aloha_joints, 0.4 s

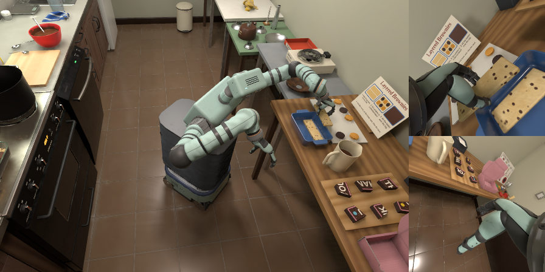R joints 157 96 -86 117 -116 112 -163, 499 -255 1041, 0 0 -100, 100 0 0, 81, tips 13 -10 103, 18 89 104, 3 90 105. L joints 125 78 -69 102 123 -133 132, 618 277 964, 1 0 -100, -79 -61 -1, 45, tips 13 -10 105, 18 -67 106, 4 -67 106. Torso joints 52. Base. Camera 636 -908 1858, -36 55 -75, 81 59 4
[2.186, 1.365, -1.202, 1.782, 2.145, -2.319, 2.311, 0.56, 0.013, -0.010, 0.105, 0.018, -0.067, 0.106, 0.004, -0.067, 0.106, 2.747, 1.674, -1.506, 2.037, -2.024, 1.955, -2.838, 1.00, 0.013, -0.010, 0.103, 0.018, 0.089, 0.104, 0.003, 0.090, 0.105, 0.052, 0.000, 0.000, 0.000]

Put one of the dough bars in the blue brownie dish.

[2.465, 1.228, -1.498, 1.877, 2.354, -2.352, 2.698, 0.37, 0.013, -0.014, 0.104, 0.018, -0.064, 0.105, 0.004, -0.064, 0.105, 2.745, 1.675, -1.506, 2.038, -2.023, 1.953, -2.836, 1.00, 0.013, -0.010, 0.103, 0.018, 0.089, 0.104, 0.003, 0.090, 0.105, 0.053, 0.000, 0.000, 0.000]
